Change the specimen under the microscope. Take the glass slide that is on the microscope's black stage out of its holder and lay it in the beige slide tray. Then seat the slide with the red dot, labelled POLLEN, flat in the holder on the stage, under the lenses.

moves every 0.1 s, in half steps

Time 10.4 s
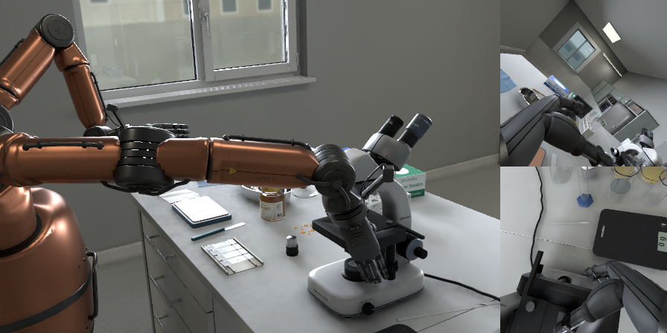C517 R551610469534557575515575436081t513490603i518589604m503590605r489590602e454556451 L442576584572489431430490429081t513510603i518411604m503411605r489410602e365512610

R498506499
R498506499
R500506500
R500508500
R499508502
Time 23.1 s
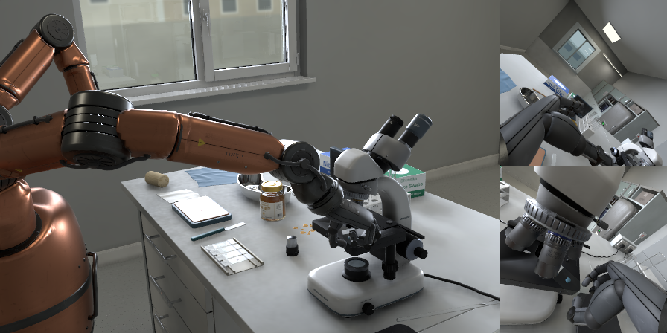C517 R540603460502598520600500494012t514521590i515555591m505537560r492534554e442538432 L442576584572489431430490429081t513510603i518411604m503411605r489410602e365512610

R497480501r500500498
R497486501m500500497r500500498
R500492500r500500498
hold
hold
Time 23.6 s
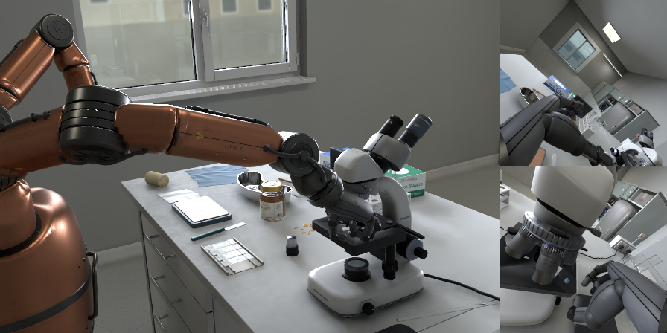C517 R540601460502598520600500494011t514521591i515555591m505537556r492534551e442537432 L442576584572489431430490429081t513510603i518411604m503411605r489410602e365512610

Rr500501499
R497500491502502501500
R491498474502508501500
R483498461500518500500
R471502453502526501500
R460504462504532499500
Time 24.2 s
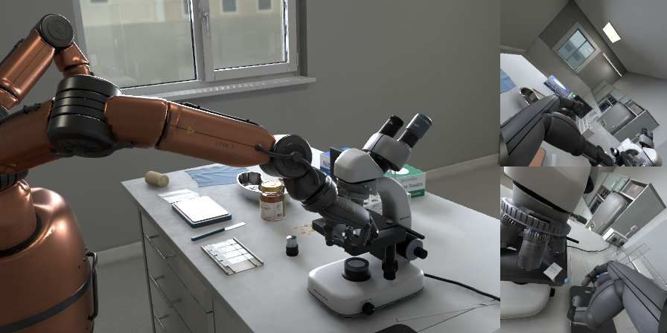C517 R536601453504598521598500482011t514521591i515555591m505537556r492535550e438532430 L442576584572489431430490429081t513510603i518411604m503411605r489410602e365512610

R450506480508534496500e471438505
R444508499508534496500e473434519
R439510512509536497500e478440524
R435516526509536497500e482452524
R432524541507536498500e489472515
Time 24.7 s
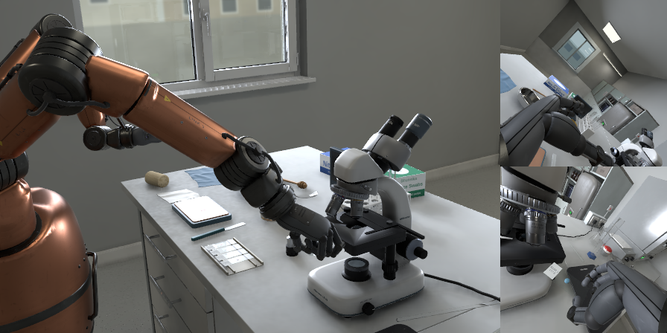C517 R521604454514596525588500452011t514521591i515555591m505537556r492535550e432516434 L442576584572489431430490429081t513510603i518411604m503411605r489410602e365512610

R434526557504534499500
R438528570502530501500
R442532578499526502500
R444534583497522501500
R444534583497522501500
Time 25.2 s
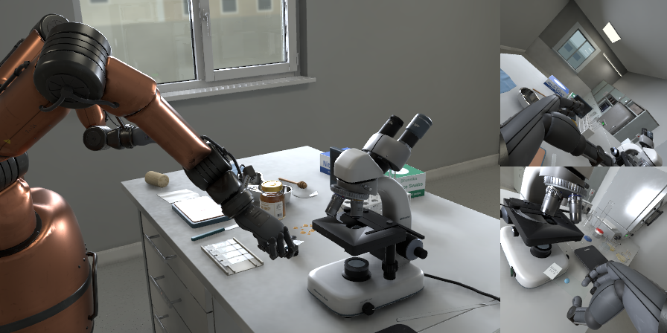C517 R505612472520596521572500431011t514521591i515555591m505537556r492535550e436517440 L442576584572489431430490429081t513510603i518411604m503411605r489410602e365512610

R444532583497522503500
R445532581497522503500
R445534581497520503500
R447536580499520504500
R450538579498520508500
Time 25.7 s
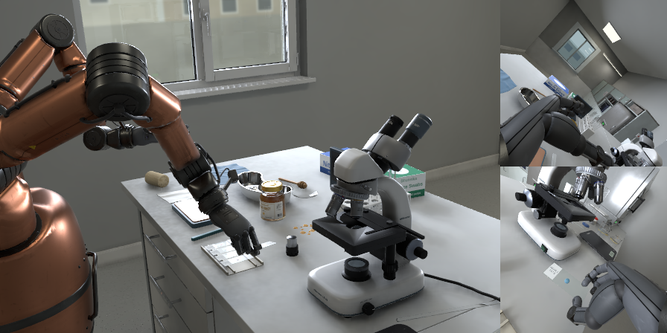C517 R492620492522596516559500419011t514521591i515555591m505537556r492535550e447526454 L442576584572489431430490429081t513510603i518411604m503411605r489410602e365512610

R457542570496516511500e534554563
R467546559495512517500e529556553
R475544545496508520500
R483538533496504518500
R492526518496502511500
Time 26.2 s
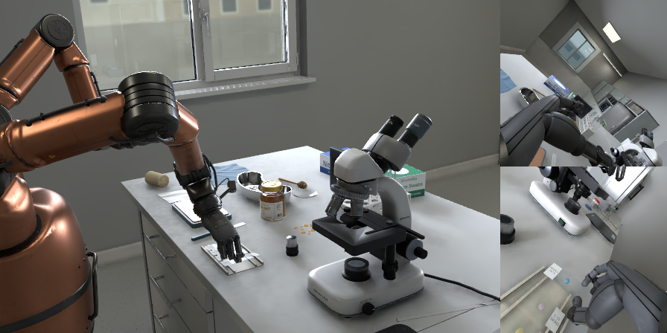C517 R482633509509599510548504413011t514521591i515555591m505537556r492535550e454539468 L442576584572489431430490429081t513510603i518411604m503411605r489410602e365512610

R498512508
hold
R500498500502500501500
hold
hold
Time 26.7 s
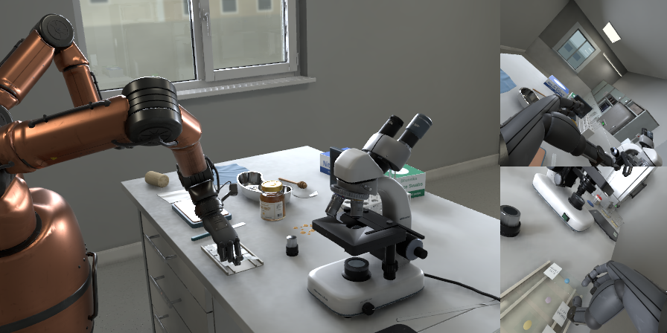C517 R482634510506599509548505412011t514521591i515555591m505537556r492535550e455540469 L442576584572489431430490429081t513510603i518411604m503411605r489410602e365512610

R498502499
R498506499502500501500
R497510501504498501500
R497510501504498501500
R496510501503498503500
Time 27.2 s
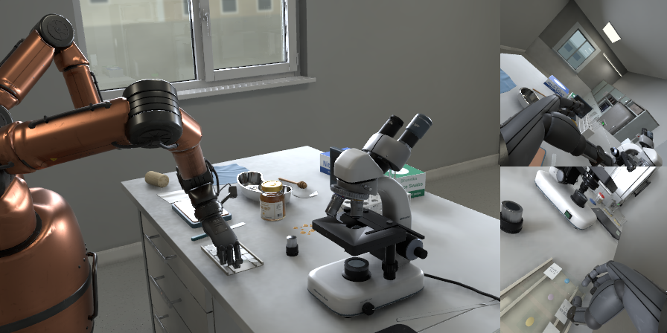C517 R481636510505599512549508413011t514521591i515555591m505537556r492535550e455541469 L442576584572489431430490429081t513510603i518411604m503411605r489410602e365512610

R496510501503498503500i500497500
R498510499
R500508500
R500506500
R500506500
